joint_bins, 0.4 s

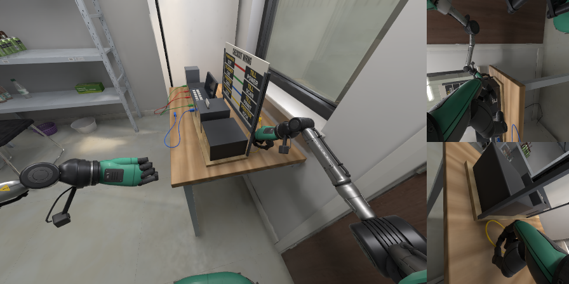R joints 34 34 -13 88 54 -70 -47, 596 -277 818, 20 -15 -97, 61 79 1, 0, tips 17 40 107, 19 53 108, 7 44 69, -10 40 61, -21 39 55. L joints 61 86 -73 128 -64 24 69, 447 172 895, 72 -22 -65, 29 96 0, 17, tips 17 -24 106, 17 -70 108, 7 -43 74, -10 -40 66, -21 -39 59. Torso joints 227. Base. Head -6 34. Camera 151 -9 1283, 73 -8 -68, -10 -100 1

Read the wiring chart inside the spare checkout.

131 130 129 131 131 122 129 0 128 128 128 128 128 128 128 128 124 128 129 126 127 129 126 128 128 128 128 128 128 128 45 128 128 128 128 128 128 128 128 128 128 128 128 128 128 128 128 128 128 128 128 128
